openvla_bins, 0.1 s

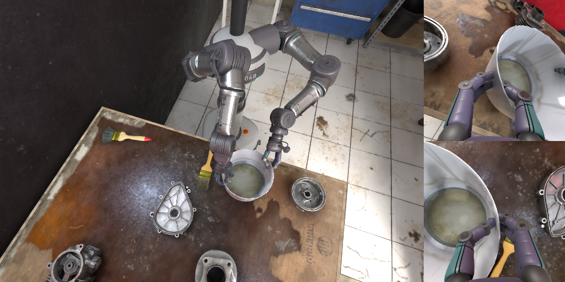R 41 135 701, 6 74 67, -96 24 -18, 0, tips 0 -3 94, 8 4 96, -8 3 96. L 197 88 721, -19 95 23, -96 -13 -27, 0, tips 0 5 95, 8 -4 96, -8 -5 96. Camera 796, -1 -42 -91

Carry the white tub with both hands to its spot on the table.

128 129 131 128 128 128 0 128 128 128 128 128 128 128 128 128 128 129 131 128 128 128 1 128 128 128 128 128 128 128 128 128
